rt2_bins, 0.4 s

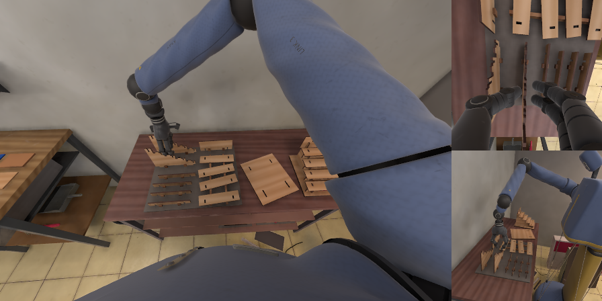R 661 268 177, -7 0 -100, -100 -2 7, 18, tips 0 -21 177, 15 20 178, -15 20 178. Camera 134 -4 800, 62 -3 -78, -5 -100 0

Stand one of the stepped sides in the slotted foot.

0 127 143 104 128 128 128 224 128 128 128 128 128 128 128 128 128
